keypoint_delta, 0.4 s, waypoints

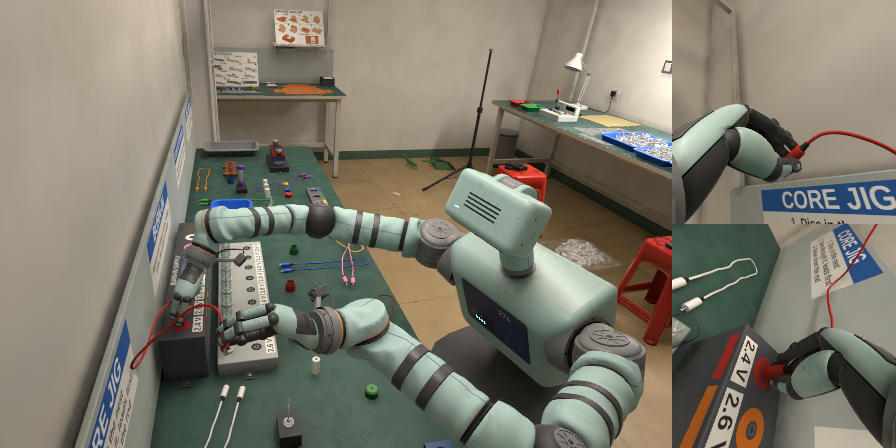R -297 612 763, -34 94 -3, -14 -8 -99, 0, tips 13 36 104, 20 53 107, 5 40 105. L -121 402 462, -94 29 -18, 16 84 52, 7, tips 11 -29 105, 20 -48 105, 4 -48 105. Base. Camera 747, 2 45 89, 100 -5 0

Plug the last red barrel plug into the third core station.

R502494499499501501499501501t500508497i498488496m499496498 L500500501498495496500506503t502483493i498509497m500509496 B500500500
